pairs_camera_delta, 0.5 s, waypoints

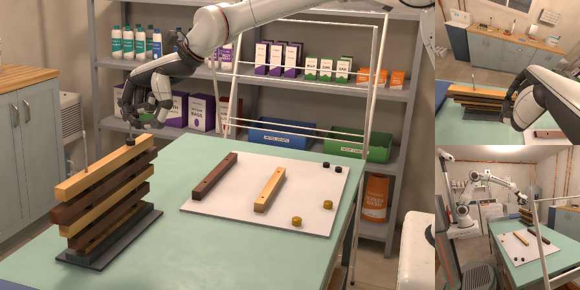R -178 -36 1209, -23 97 8, -78 -23 58, 6, tips 25 47 154, 25 85 156, 9 64 89, -14 61 80, -31 59 72. Base. Camera 664, 2 -94 -34

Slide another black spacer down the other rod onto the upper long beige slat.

position x=-86 y=-13 z=-66 rotation rx=-0.5 ry=-14.7 rz=-4.6 grip=-6 thumb thumb_x=+1 thumb_y=+7 thumb_z=-2 index index_x=+1 index_y=-7 index_z=-3 middle middle_x=+0 middle_y=+0 middle_z=+1 ring ring_x=+0 ring_y=+0 ring_z=+0 little little_x=+1 little_y=+0 little_z=+0 | base forward=+0 left=+0 turn_left=+0.0
